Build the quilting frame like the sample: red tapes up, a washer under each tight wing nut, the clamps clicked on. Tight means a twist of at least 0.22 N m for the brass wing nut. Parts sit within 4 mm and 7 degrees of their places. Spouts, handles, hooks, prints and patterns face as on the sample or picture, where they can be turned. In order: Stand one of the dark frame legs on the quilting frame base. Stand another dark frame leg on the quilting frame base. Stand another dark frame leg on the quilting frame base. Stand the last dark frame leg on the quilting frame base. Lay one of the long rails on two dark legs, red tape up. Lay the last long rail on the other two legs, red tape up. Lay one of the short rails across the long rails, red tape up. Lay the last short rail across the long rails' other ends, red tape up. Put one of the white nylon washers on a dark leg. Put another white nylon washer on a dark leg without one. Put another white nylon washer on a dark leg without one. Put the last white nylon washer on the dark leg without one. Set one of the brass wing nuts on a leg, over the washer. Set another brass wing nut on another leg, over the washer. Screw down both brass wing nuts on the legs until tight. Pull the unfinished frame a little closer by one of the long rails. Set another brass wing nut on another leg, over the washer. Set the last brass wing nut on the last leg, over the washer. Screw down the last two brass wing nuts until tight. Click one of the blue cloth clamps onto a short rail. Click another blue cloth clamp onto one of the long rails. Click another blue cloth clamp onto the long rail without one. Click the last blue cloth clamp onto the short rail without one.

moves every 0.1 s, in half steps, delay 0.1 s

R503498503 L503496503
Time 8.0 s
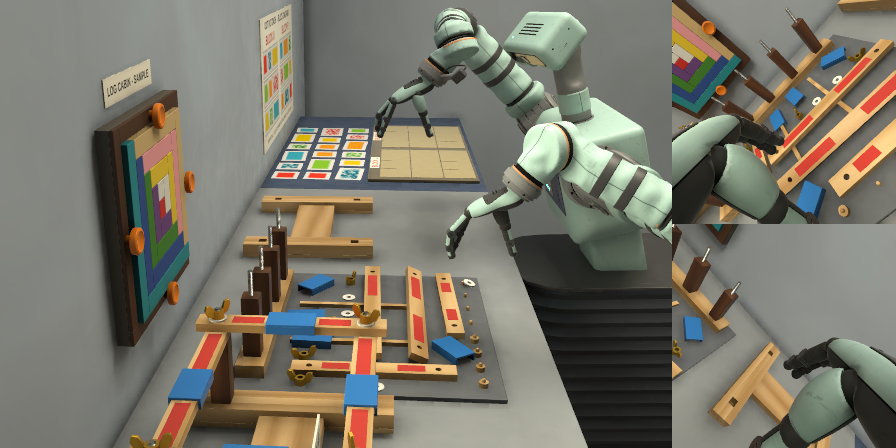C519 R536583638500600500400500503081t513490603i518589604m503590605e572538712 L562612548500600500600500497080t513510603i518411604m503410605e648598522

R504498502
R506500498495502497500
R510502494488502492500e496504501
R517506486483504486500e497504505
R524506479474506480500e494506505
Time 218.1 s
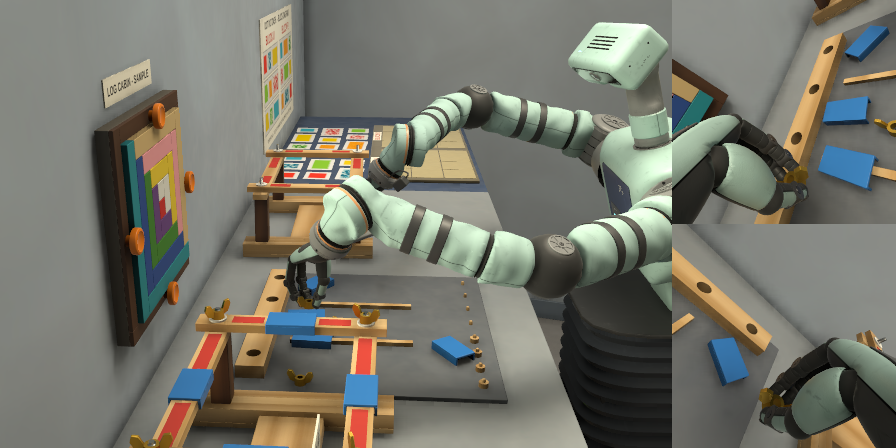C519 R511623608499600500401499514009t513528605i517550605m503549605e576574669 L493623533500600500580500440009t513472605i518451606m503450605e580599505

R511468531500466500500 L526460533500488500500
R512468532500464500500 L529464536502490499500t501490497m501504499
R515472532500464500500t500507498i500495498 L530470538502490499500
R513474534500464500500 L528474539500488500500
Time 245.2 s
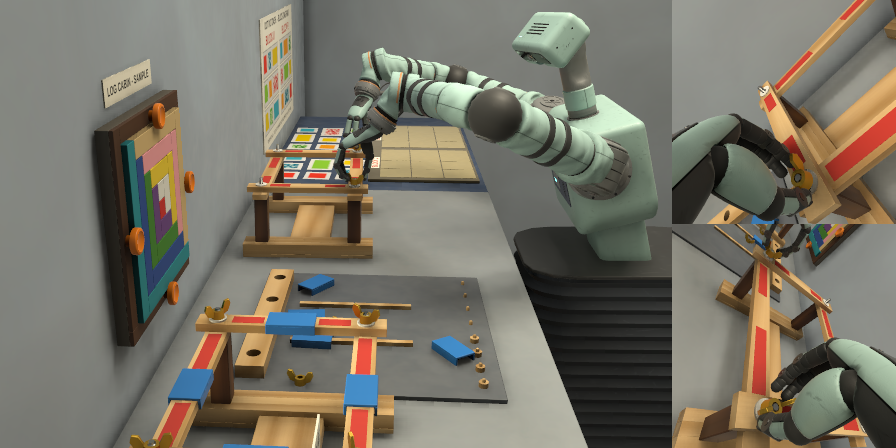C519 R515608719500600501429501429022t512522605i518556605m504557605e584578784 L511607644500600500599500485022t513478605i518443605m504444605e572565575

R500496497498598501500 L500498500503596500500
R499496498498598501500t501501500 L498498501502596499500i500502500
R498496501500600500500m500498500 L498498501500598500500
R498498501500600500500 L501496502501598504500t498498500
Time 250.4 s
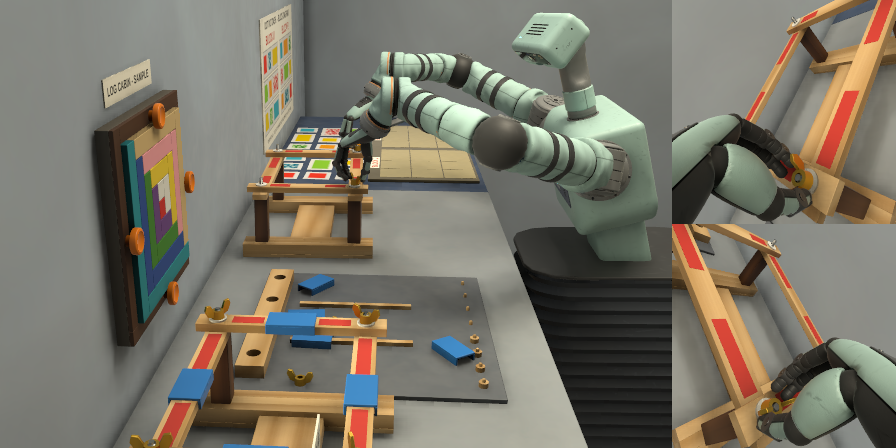C519 R515608719500600500402500478022t512522605i518556605m504557605e585570781 L511607644500600500576500435022t513478605i518444605m504444605e572574570

R499496498500600500500 L501498502501596504500
R498496501500598500500t501502500 L501498502499596508500
R500496503500598500500m500498500 L503496503496598511500t499498499
R500496503500600500500e476442402 L505496503496598514500
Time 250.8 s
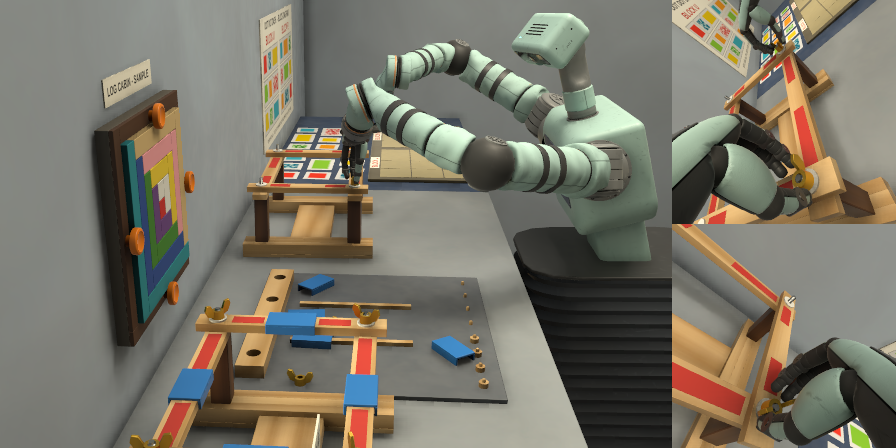C519 R514608719500600499414500551022t512522605i518556605m503556606e580559767 L511607644495600500512501401021t513478605i518444605m504444605e566583575

R501496502500600500500 L505498503495598512500
R503496503501600502500 L505498503491590508500
R503496503500598506500 L504498505493554504500
R504496502499592511500t501502499e493480400 L503496503497518503500
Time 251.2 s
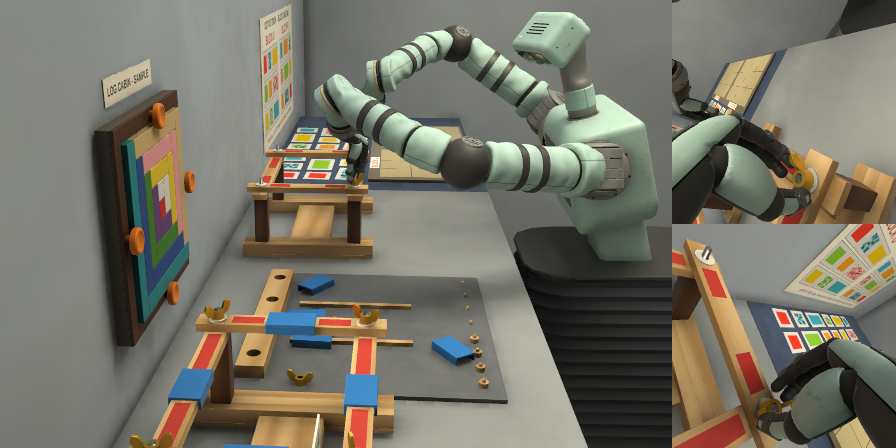C519 R513608719498600499473500596021t512522605i518556605m503556606e577549745 L511607645490599502453497412021t513477604i518444605m504444605e559584586

R506496500499556508500m500499499 L504496502498504501500
R504494499500518503500
hold
Rt501501500
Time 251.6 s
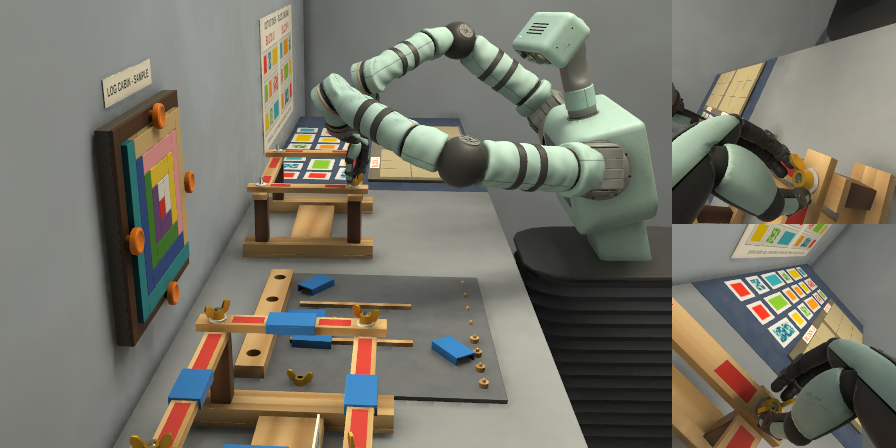C519 R513608719494600500498499600021t513523604i518556605m503556605e577547737 L511607645490599502451496413021t513477604i518444605m504444605e559584587

hold
Lt498499500
R503498500500492500500 L503496500500492500500
R503498500500474497500 L503496500502472499500
R503498500500458494500t501500500 L503498500503456497500
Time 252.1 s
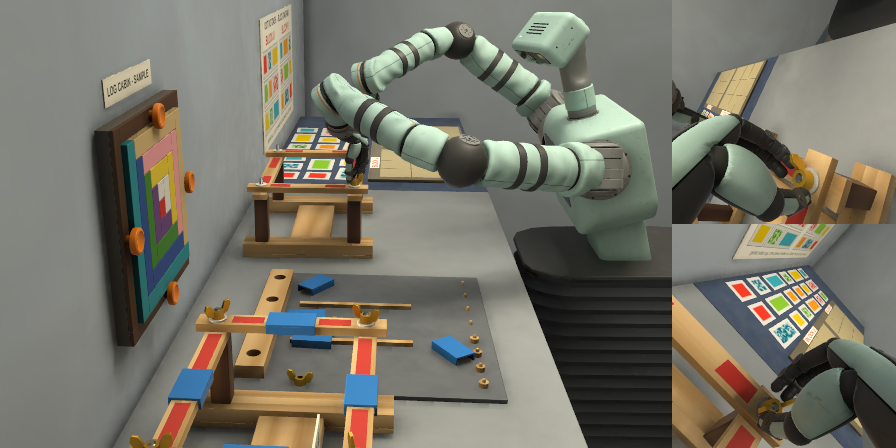C519 R513608719494600500493499600020t513523604i518556605m503556605e577547740 L511607645490599501456497410021t512477604i518445605m504444605e560584584

R503496500502450493500 L503498500506452498500i500499500
R502490499502452493500t500499500m500501500 L502490499506454498500t501500500e516492470
R502472499499460496500t499499500 L502472499503458495500
R503466500499454498500 L503464500502454493500t501501500
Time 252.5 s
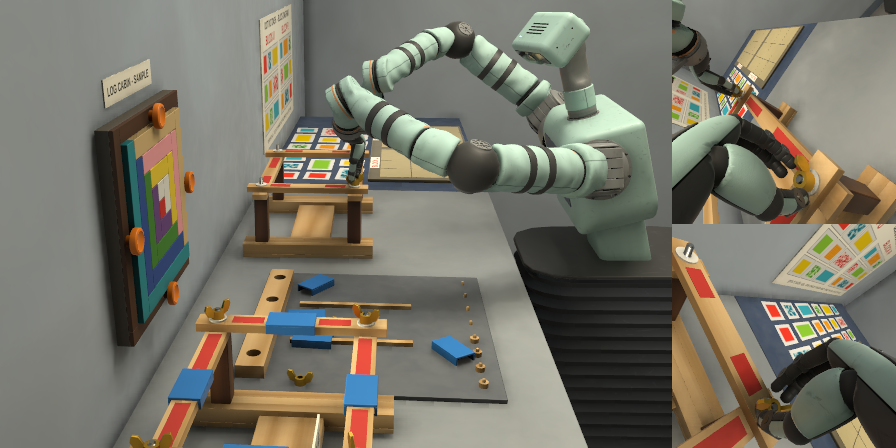C519 R513606719500600500458499591020t513523604i518556605m503555605e579548748 L511606645492600501491500400020t512477604i518444605m504444605e564582577

R504478502500434500500 L503478500502434490500t501501500
R506492500500416500500 L500492500502418490500
R506498500499410498500 L500496500502412493500
R504498502499410498500 L503496500502410496500
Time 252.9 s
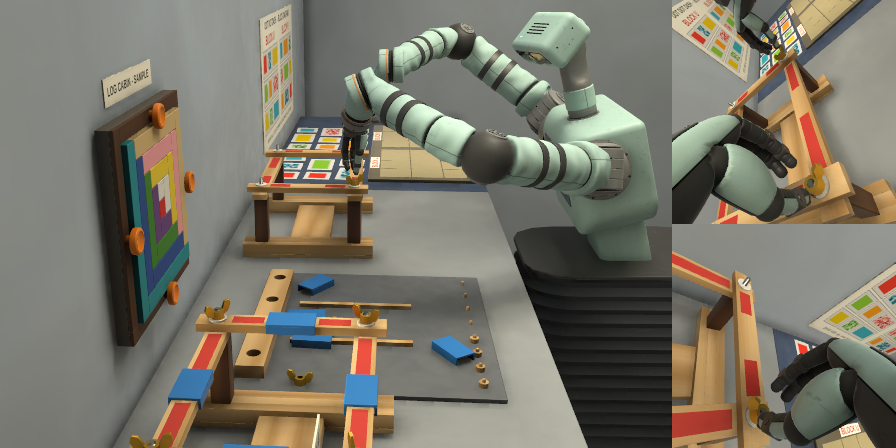C519 R514603718500600500417500556021t513523604i518556605m503556605e582554765 L511602644499600500543501410021t513478604i518444605m504444605e570576571

R506498500498410501500e518548569 L506496500500410497500
R506498500498410501500 L506496500500410497500
R507498502499410498500 L504496499500408500500
R505500503499410498500 L503498500500408500500
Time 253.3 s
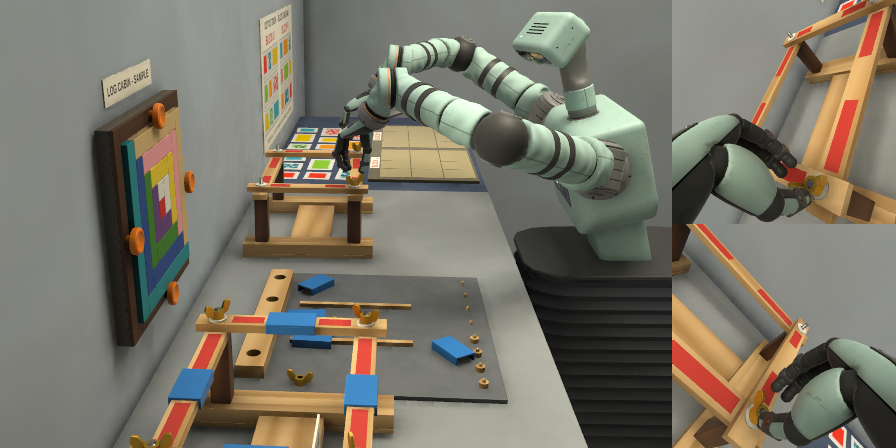C519 R515602718500600501401500489021t513523604i518556605m503556605e586564779 L511602644501600500591499459021t513478604i518444605m504444605e573566573

R504500502499408498500 L504498502500408500500
R504498502499408498500 L504496502500408500500
R504498502498410501500 L503496500499408498500e489446581
R504498502500410506500 L503496500499408498500
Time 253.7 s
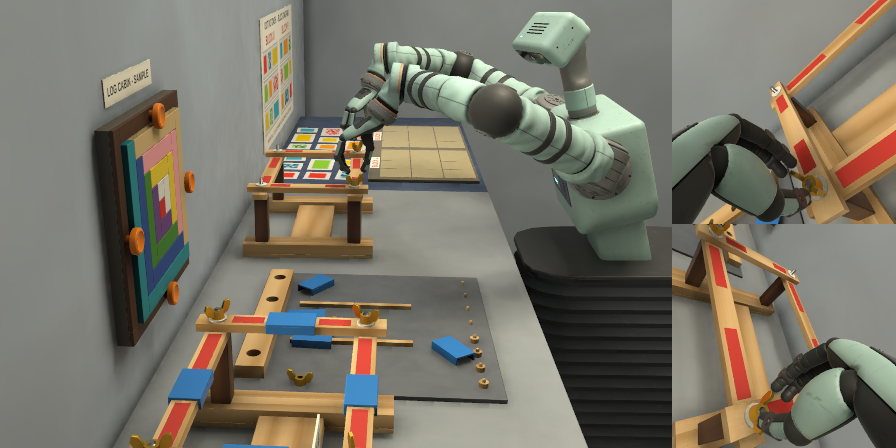C519 R515603719500600501431501428021t513523604i518556605m503556605e585574782 L511603644500600501596500528021t513478604i518444605m504444605e571555586

R504498502502408509500 L504496502499410498500
R504498502505408512500 L506496500500410500500
R506498500506408510500 L506496500501408504500
R504500499507422508500 L507498502501420507500
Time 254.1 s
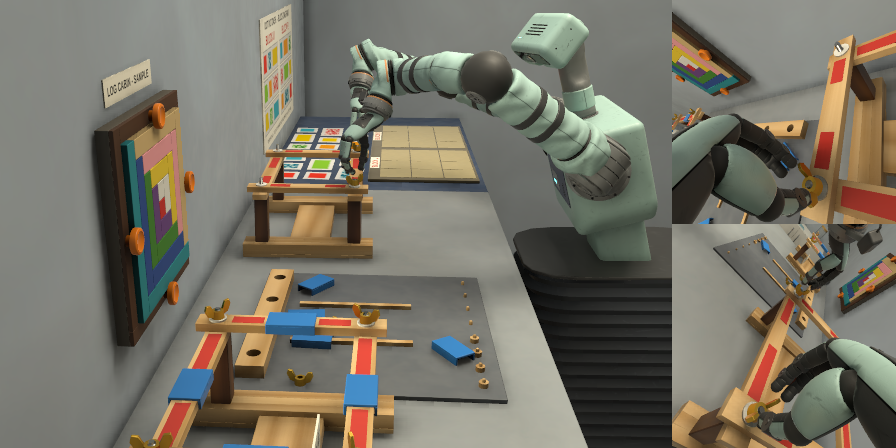C519 R515603720493600500494500400021t513523604i518556605m503556605e577580776 L512603644499600501556499583021t513478604i518444605m504444605e571546607

R503508497507450505500 L506506500501450507500
R503514497504476502500 L504514499501476504500
R503520497503492500500 L504520499
R503518497502514499500 L502520499500514497500
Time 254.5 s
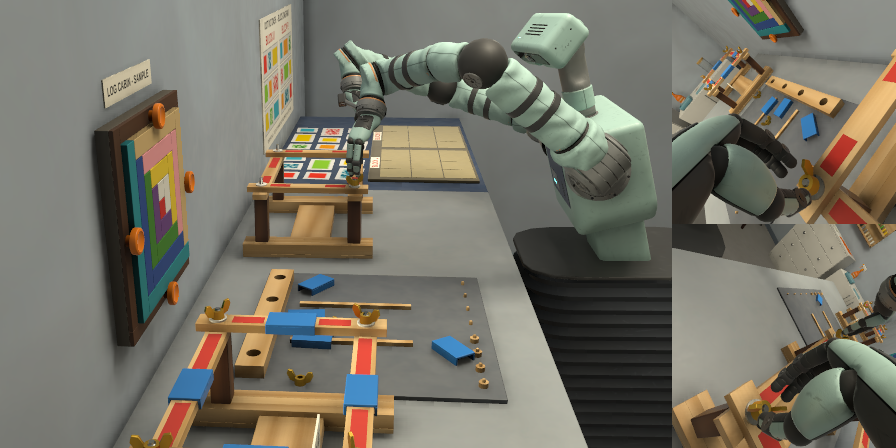C519 R515606720490599500528503404021t513523604i518556605m503556605e573583771 L512605645494600501525500597021t513478604i518444605m504444605e570545614

R503508497496554495500 L500510497498554491500
R502500496493586492500 L500500497498586491500
R502494496494598490500 L503496497499596496500
R499494496494600490500 L502498496500598500500
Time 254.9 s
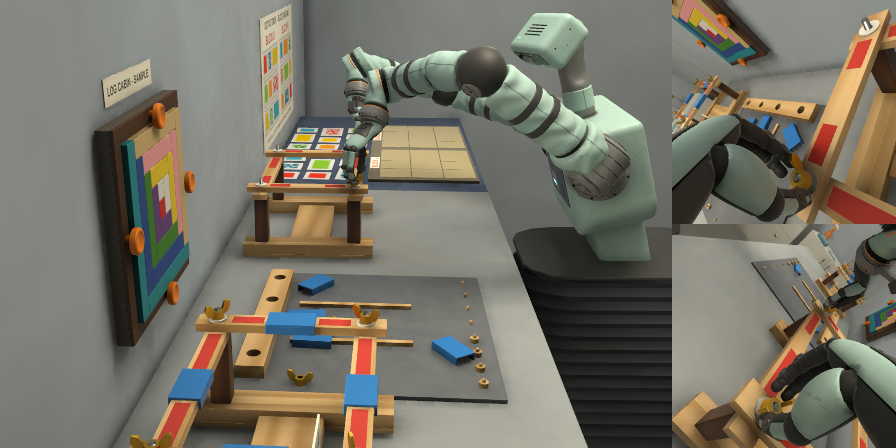C519 R515608719495600501482500402022t512522604i518556605m504557605e580582780 L512607645500600500566500575022t513478604i518443605m504444605e569550598

R499496496496600493500m500499500 L500498497501598502500i500501500
R499496496497598497500t501501500 L499498498503598500500
R499496496499596498500 L499498498502598499500t499499500i500502500
R500496497500598500500t502501500m500498500 L500496497500598500500
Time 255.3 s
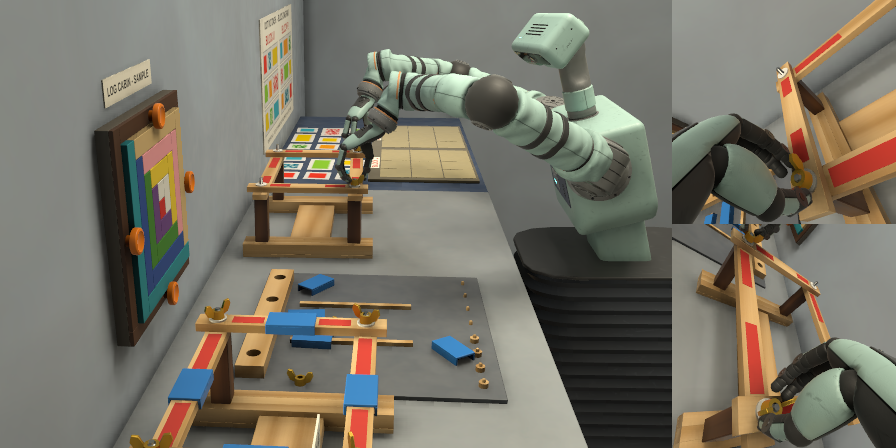C519 R515608719501600501419501441022t512522604i518556605m504557605e586574783 L511607644500600500600500509022t513478604i517443605m504444605e571562578

R499496498498598501500 L500496500501598502500
R499496498498598501500 L500498500503596500500t498499500
R500496500500600500500 L500498500502598499500
R500496500502598499500 L500496503501598502500
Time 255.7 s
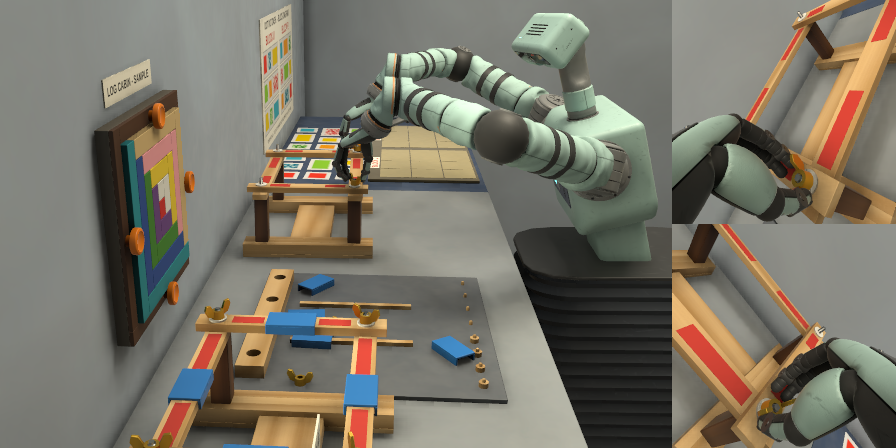C519 R514608718500600499401501513022t512522604i518556605m504556606e582563774 L511607644500600499579499439022t513478605i517444606m504444605e572573570

R498496501503598500500 L500496503501598504500i501502499
R498496501503600500500t502502501e474450400 L503498503499598508500
R501496502501600502500 L505498503498598513500t499498499
R503496503500598503500t502502500 L505498503495598512500i500501500
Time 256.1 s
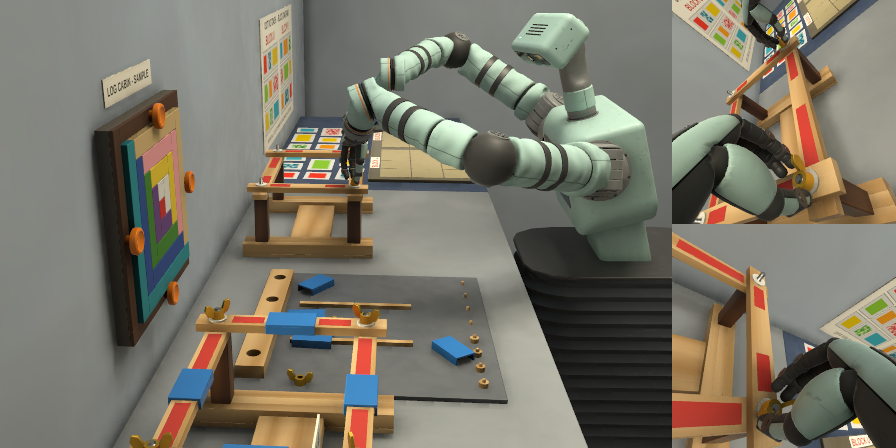C519 R513608719500600500437500577022t512522605i518556605m504556606e578552754 L511607644496600500516501401022t513478605i518444605m504444605e566581575

R505498503498598507500 L504498505492598509500
R505498503499582511500e495480406 L504496505492582507500t499498500i500501500
R504496502501544507500m499499499 L503496503495544504500
L504496502
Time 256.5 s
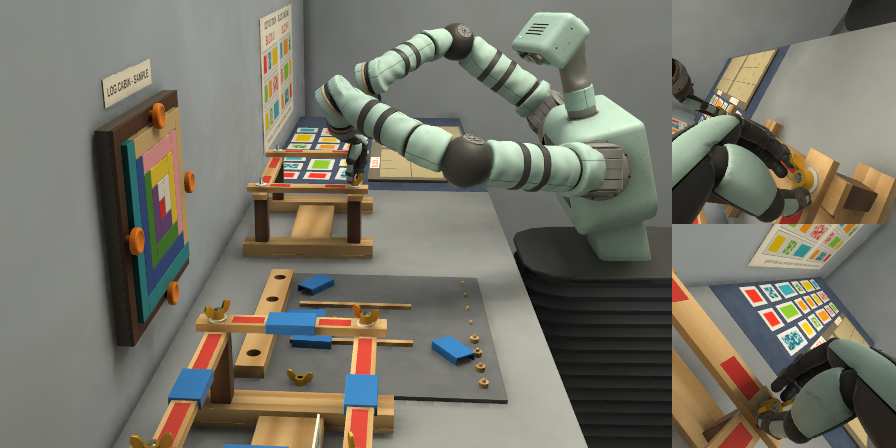C519 R513608719494600501496499600021t513522605i518556605m504556606e577547737 L511607645490599502453497412021t513477604i518444605m504444605e559583586

hold
hold
Rm500498499
R503496500500478497500 L503498500502478499500
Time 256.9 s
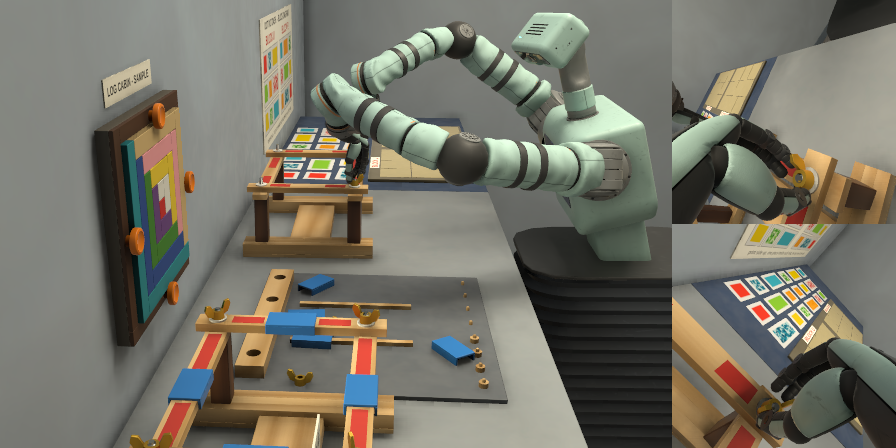C519 R513608719494600501498499600021t513523605i518556605m503556605e577547737 L511607645490599501451496413021t513477605i518444605m504444605e559583587

R502498499499438490500t500501499 L503498500505436496500i499500500e517518456
R503488497501424489500m501499500 L503486500506424495500
R504468502500442494500t499499500m501501501 L503466500506442495500t500501500i500499500
R504466502499442498500 L503466500505444493500t501501500
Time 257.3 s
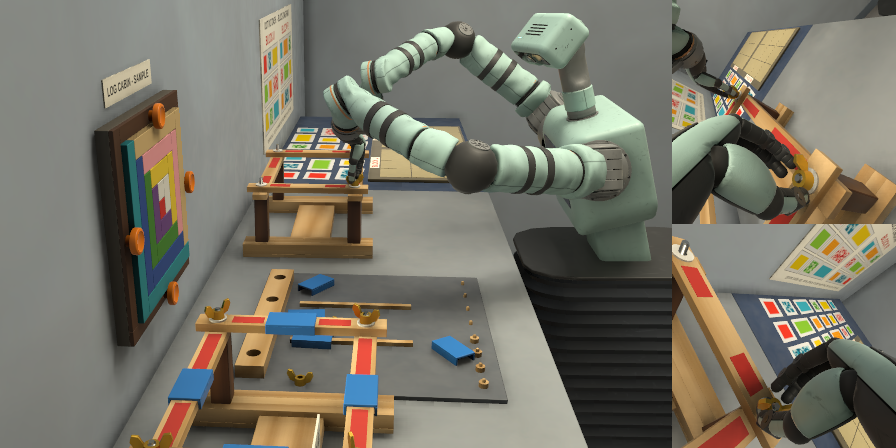C519 R513606719500600500457500590019t514524604i518556605m503555604e579548749 L511606645492600501492500400019t512476604i517444605m504444605e564583577

R504484499499420498500 L502482499502422487500
R504496499500404500500 L500494500502404487500t501501500
R506498500500398500500 L500496500500398494500
R507498502499396498500 L504496499500398497500
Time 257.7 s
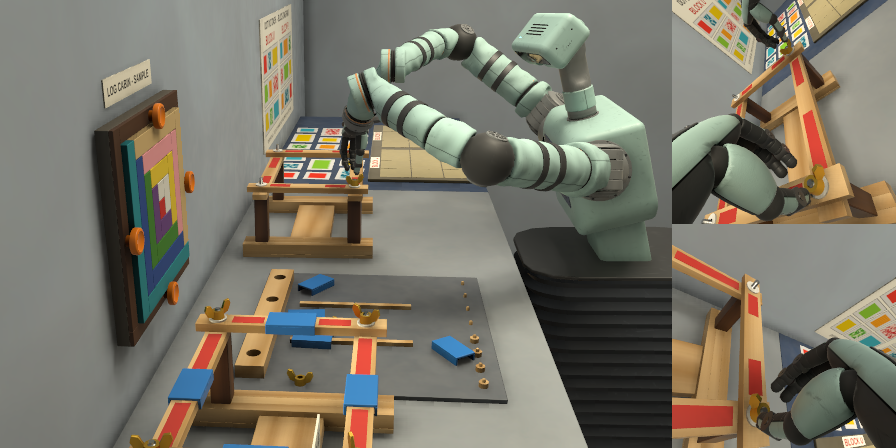C519 R514603718500600500412500547021t513522604i518556605m504556605e583555768 L511603644500600500552500415021t513477604i518444605m504444605e570576571

R507498502497398500500 L506496500502398499500
R504498502497398500500 L506496500500396500500
R504498502499396498500 L503498500500396500500
R505498503497396500500 L503498500500396500500
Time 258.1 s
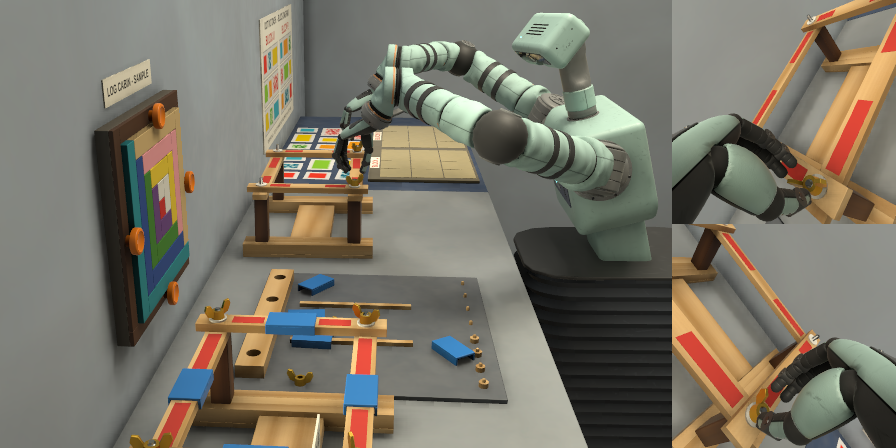C519 R515603719500600501404501470021t513522604i518556605m504556605e586568781 L511603644501600501597500477021t513478604i518444605m504444605e571565575

R504500502497396500500 L503496500499396498500e485440580
R504500502500396503500 L504496502499396498500
R505498503502396509500 L504496502497396500500e495436607
R505500503504398510500 L506496500498396501500
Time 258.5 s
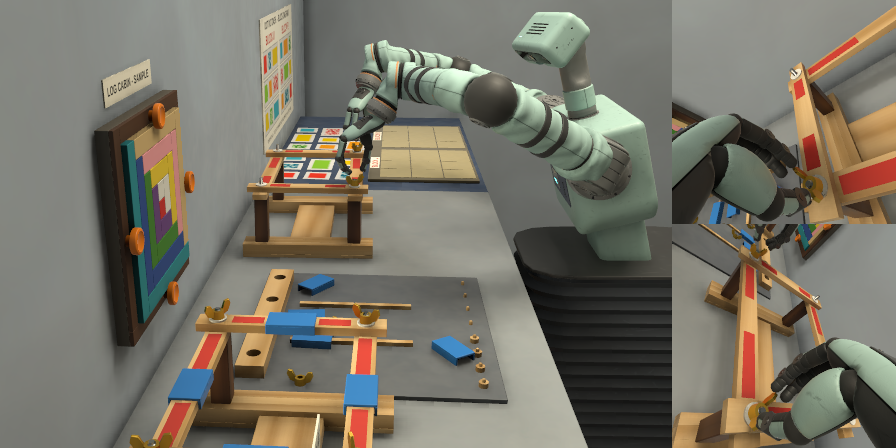C519 R515603719498600501455500411021t513522604i518556605m504556605e582578781 L512603644500600501585499553021t513478604i518444605m504444605e570551594

R504498502506398510500 L506494500501396504500
R504502499508416509500 L506500500501416507500
R503508497505450506500e474502464 L504508502500452506500
R505514496504478502500 L504514499500480503500
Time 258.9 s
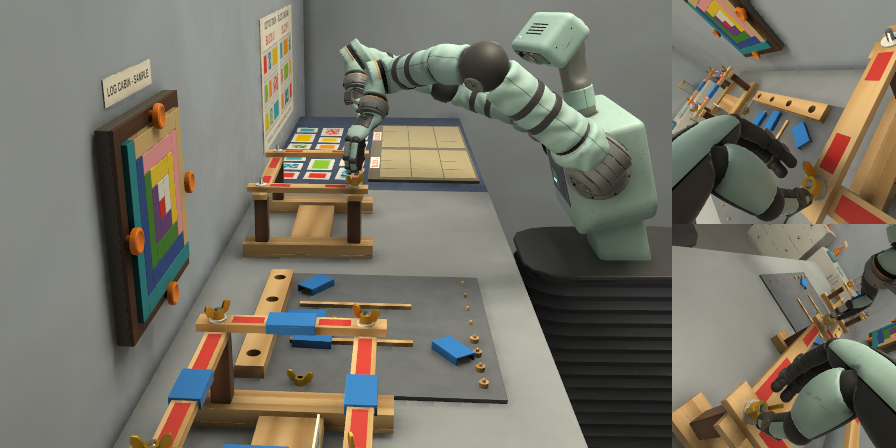C519 R515604720490599500521502402021t513522604i518556605m504556605e574581772 L512603645496600501532501595021t513478604i518444605m504444605e571545612

R505520496 L504520499500492500500
R503518497499522498500 L503518500500520497500
R500506497495562494500 L500508500499564493500
R502498496492590491500 L502500496498590491500
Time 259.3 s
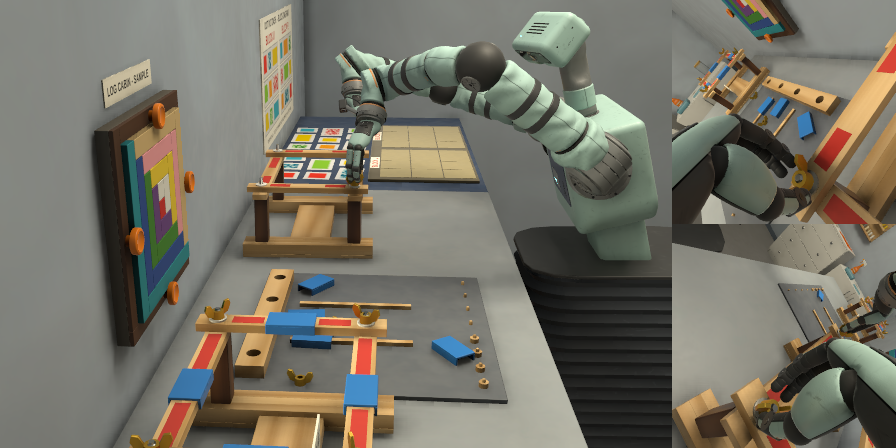C519 R515608720491600501512502401021t513522604i518556605m504556605e577582776 L512608645497600501540501592021t513478604i518444605m504444605e569547607

R500494494494598490500 L502496496499596496500e491548402
R499496496496598490500 L500496497502598499500
R499496496496598493500e530456516 L499498496503596500500i500501500
R499496496497596497500m499499500 L500498497501596502500t499499500i500502500
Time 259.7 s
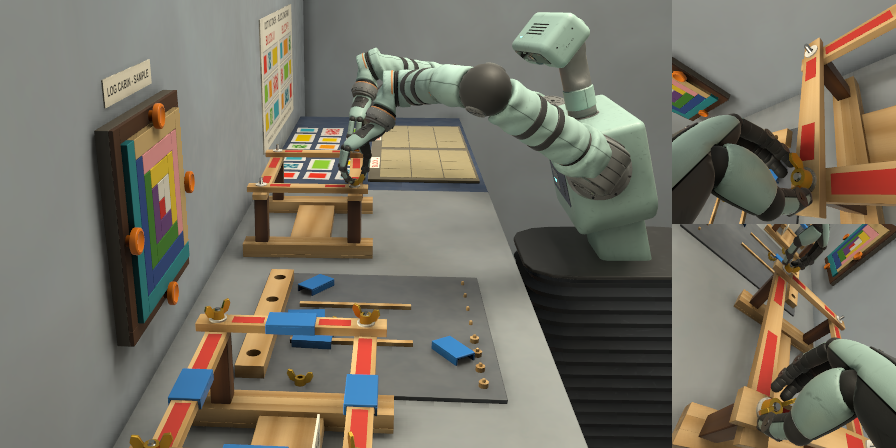C519 R515608719500600501442501419022t512522605i518556605m504557606e585575783 L512608644501600500591499540022t513478605i518443605m504444605e569558585

R500496497500596500500t501501500 L502496499501598502500
R499496498500598500500 L500496500500598500500
R499496498498598501500t501502500m500499499 L499498498500596500500t498499500
R497496500498598501500m500499499 L500498500503596500500
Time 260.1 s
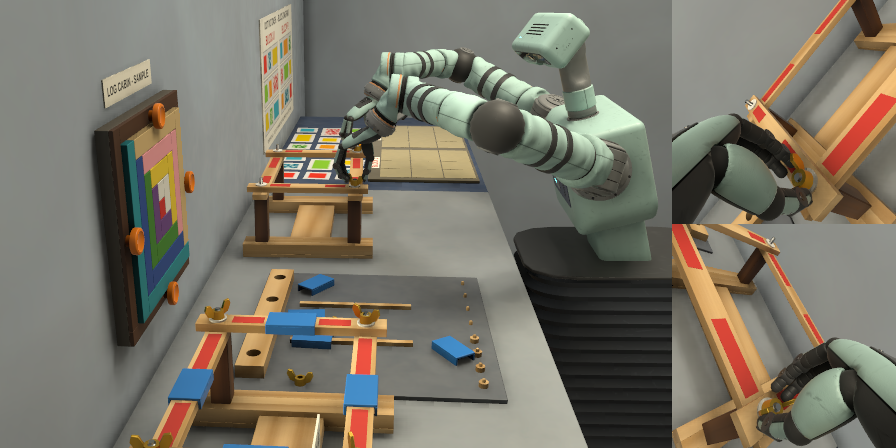C519 R515608718501600500402501480022t512522605i518556605m503557606e586565779 L511607644500600499595500467022t513478605i518443605m504444605e572570571

R498496501500598500500 L500498503503598500500
R498496501502598499500 L500498503501598502500
R498498501503600500500 L501498504501598504500t499499499
R501496502501598502500 L503496503499596508500i500502500
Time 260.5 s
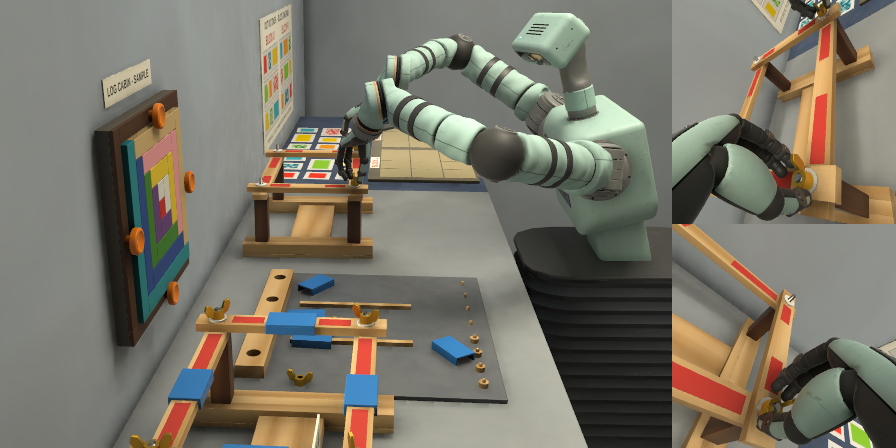C519 R514608719501600499415501552022t512522605i518556605m503556605e580554763 L511608644499600500547501412022t513478605i518444605m504444605e569580571

R503496503501598502500t501502499 L504496502496596514500t499498499
R503496503498598504500 L505498503493598514500
R504496505498598510500 L505498506492598509500
R505496503499576511500 L505496506494574505500
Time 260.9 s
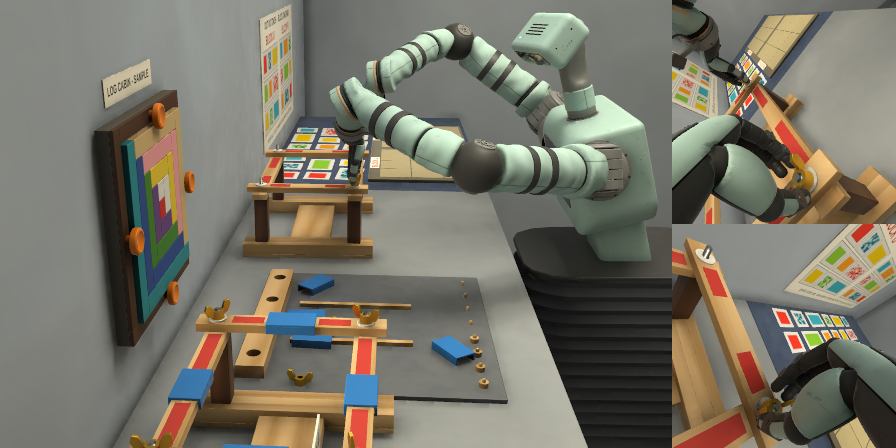C519 R513608719497600499474500596021t512523604i518556605m503557605e577548742 L511608644491600501474499403021t513478604i518444606m504444605e561584583

R504494502500536506500t501501500 L504496505497534503500i500501499
L504496502
hold
R503498500m500498500 L504496502498500501500
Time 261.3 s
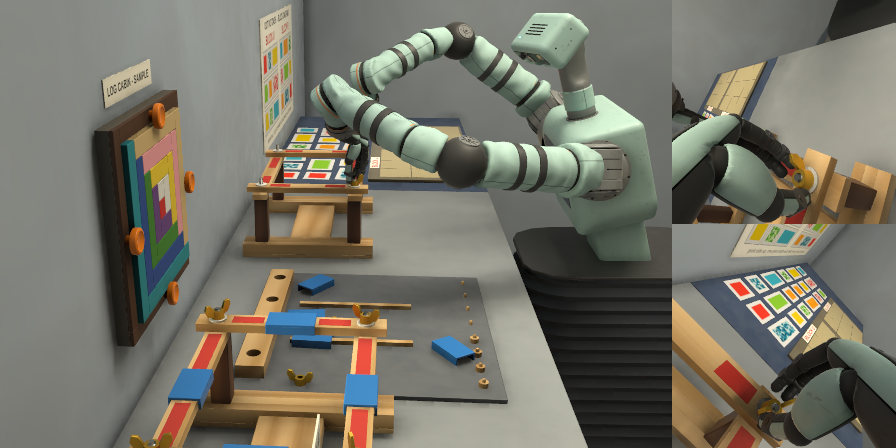C519 R513608719494600500499500600021t513522604i518556605m503557605e577547737 L511608645490599502451497413021t513478604i518444605m504444605e559584586

R503498500500476497500 L503496500500478500500
R502498499502436490500t502501500 L503496500505436496500t499498500
R504486499502424490500t501500500 L504486499506424495500t499499500i500499500e528490449
R504466499500442494500t500499500m500501500 L502468499506442495500t501500500
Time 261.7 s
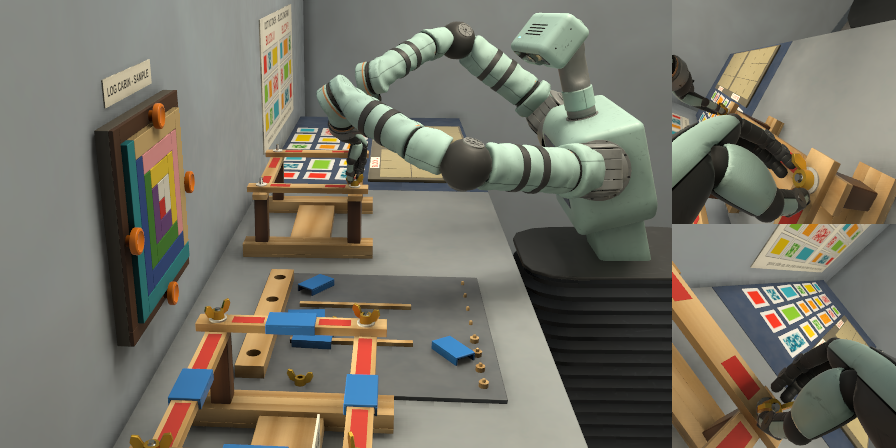C519 R513608719499600500468499595020t514523604i518556605m503555605e578548747 L511607645491600501480499402019t512476604i518445605m504444605e563583578

R504466502500446497500t499499500 L502466499503442492500t501501500
R503486500499430498500 L500484500502420487500
R503496500497414500500 L500494500502404487500
R504498502498410501500 L503498500502398493500
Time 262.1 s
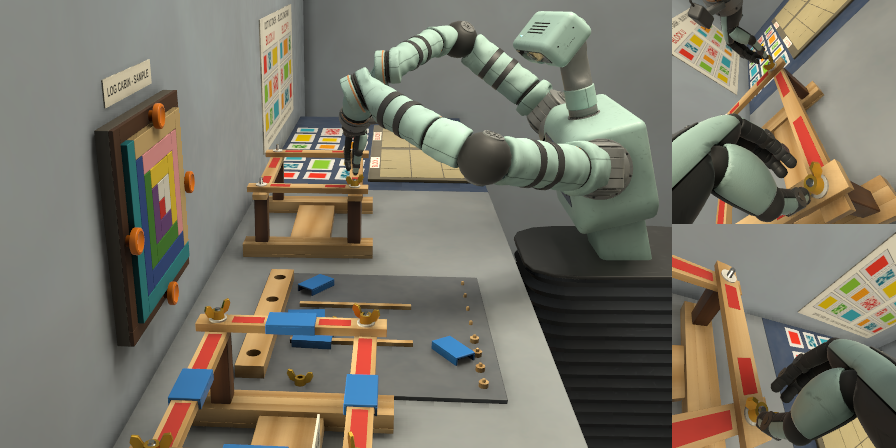C519 R514603718501600500426500567021t513522604i518556605m503556605e582552762 L511603644498600500535500406020t513477604i518444605m504444605e569577572

R506496500498410501500 L506496500502398499500
R507496499500408500500 L506496500500398500500
R507498502499408498500e517548556 L504496499500396500500
R505500503499410498500 L503496500500396500500
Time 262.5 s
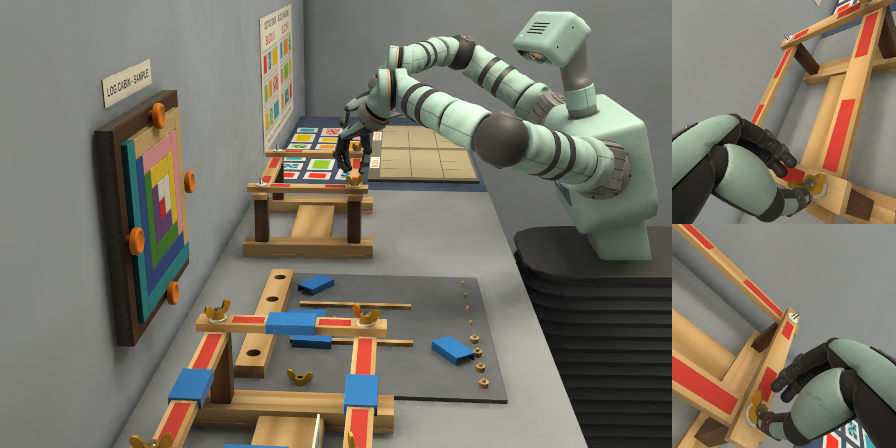C519 R515603718500600501400500503021t513522604i518556605m503556605e586562777 L511603644500600500591500459021t513477604i518444605m504444605e573567573

R504498502497410500500 L503496500499396498500e487442567
R504498502497410500500 L504496502499396498500
R504498502499410498500 L504496502499396498500
R504498502500408500500 L504496502497396500500
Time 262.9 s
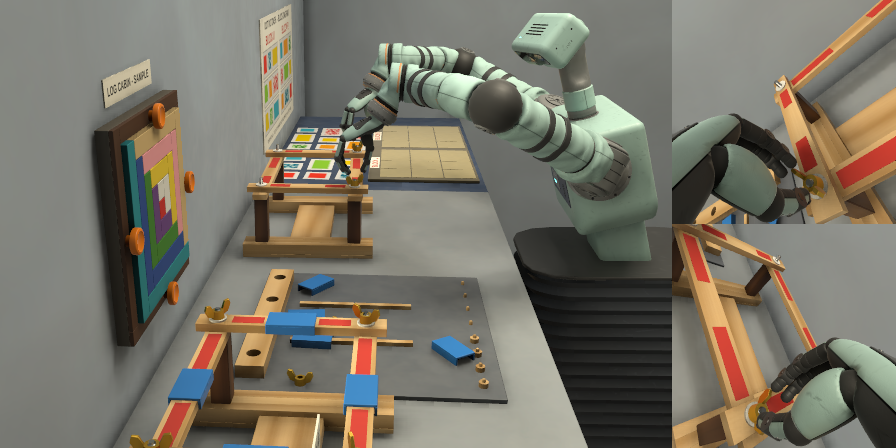C519 R515603719500600501422500438021t513522604i518556605m503556605e586572783 L512603644501600501593499536021t513477604i518444605m504444605e570554589

R504498502500408506500 L504496502498396501500
R506500500504408510500 L506496500500394506500
R506498500505408512500 L506500500501414507500
R506498500506410510500 L504506502502452506500
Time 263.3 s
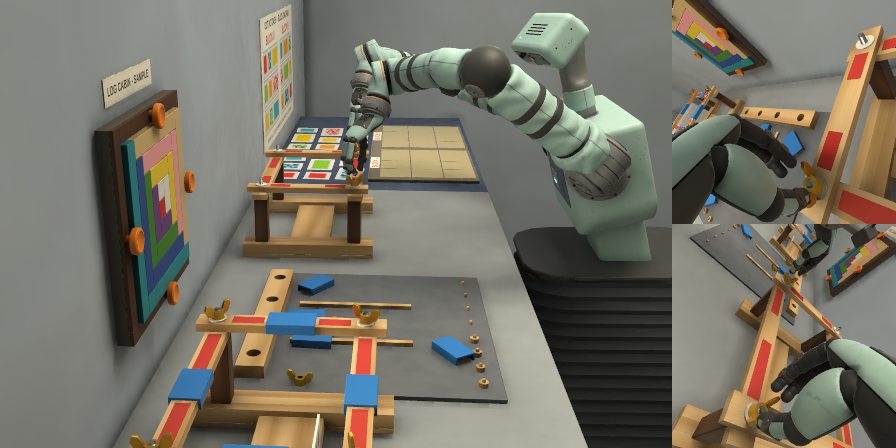C519 R516603720494600501481500402021t513522604i518556605m503556605e579580778 L512603644497600501540501592021t513477604i518444605m504444605e571545610

R503502497507426508500 L504516499501480502500
R502508496505456503500 L503522497500492500500
R503516497504480502500 L502518499499520498500
R503520500 L502506499498564491500
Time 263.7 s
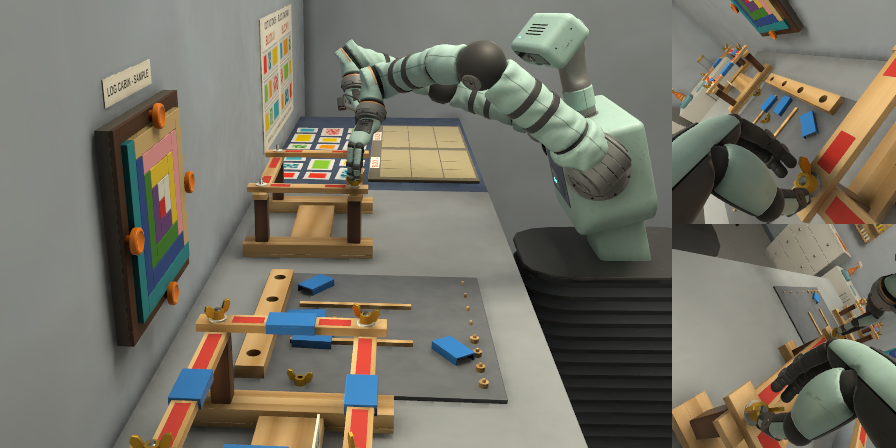C519 R515605720490599500527503404021t513522604i518556605m503556605e573582771 L512607645495600501528500596021t513477604i518444605m504444605e570546612

R504514499499522498500 L502498499498590491500
R503506495496564495500 L502496496500596497500
R502498496493590492500 L502496496500598500500
R500496497494598490500 L502496499500598500500
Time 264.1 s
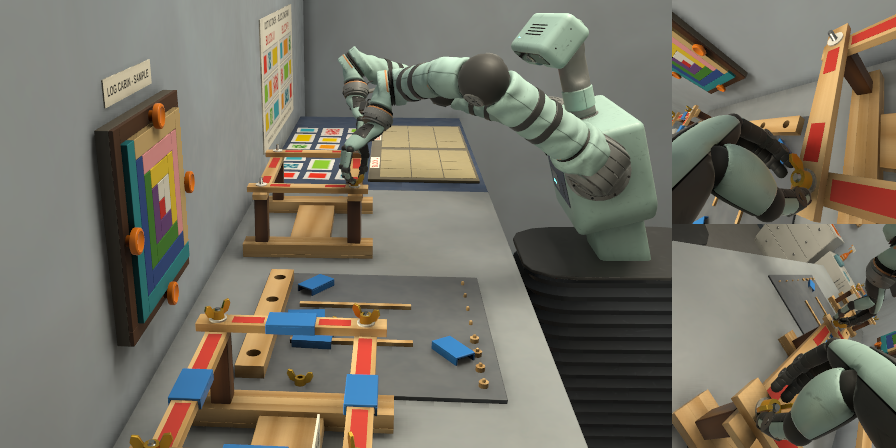C519 R516608719492600501497501400022t512522604i518556605m503556605e579583779 L512608644500600500581500558021t513478604i518443605m504444605e570554591

R499496496495600488500 L500498500502598499500
R499496496496600493500t501501500 L499498498503598500500i500502500
R500496497497598497500 L500498497501596502500
R499496498497598500500 L500496500501598502500t498500501i500502501
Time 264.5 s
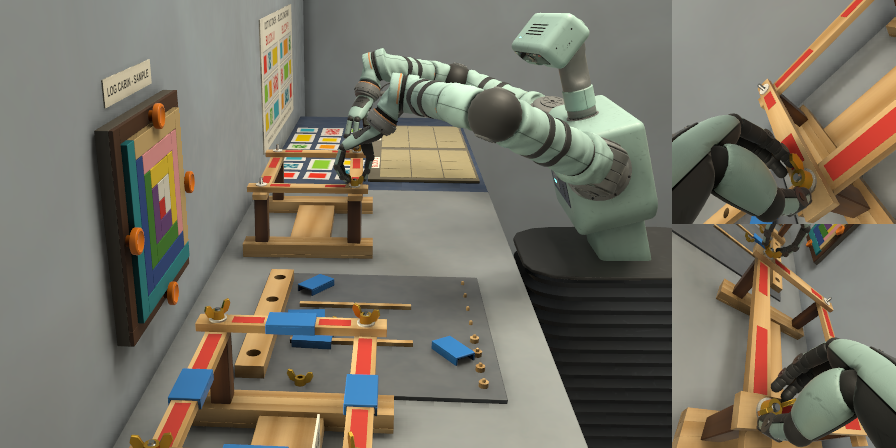C519 R515608719500600501429501430022t512522604i518556605m503557605e585575784 L511608644500600500599500486021t514478604i517443605m504444605e572566574

R499498498498598501500 L500498500502598499500
R499498498500598500500t501502500m500499500 L500498500502598499500i501502500
R497496500500598500500 L500498503501598502500
R498496501500598500500 L500498503500598506500
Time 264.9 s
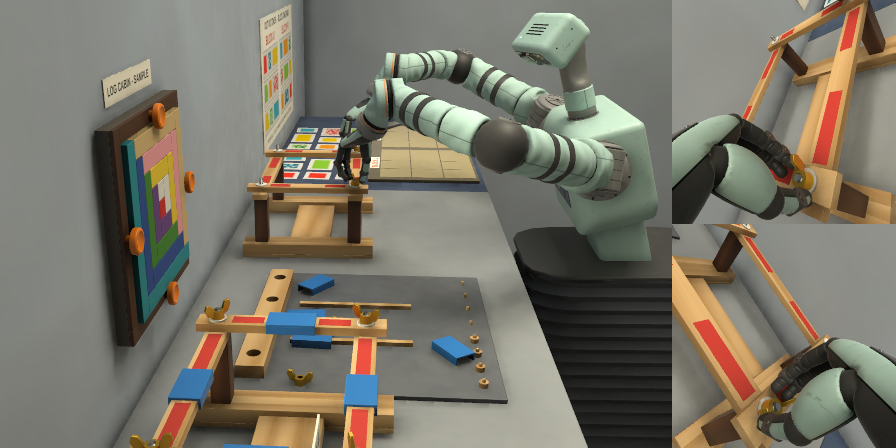C519 R514608718501600500400501497022t512522604i518556605m503557605e584565777 L511607644500600500563500422022t513478605i518444606m504444605e571576570

R498496501500600500500m500498500 L503498503498598510500t499499499
R501498502500600500500t502501500 L505498503498598513500
R501498502501600502500e479446399 L504498502495598512500t499498499
R501496502501600502500 L505498503492598509500i500501499
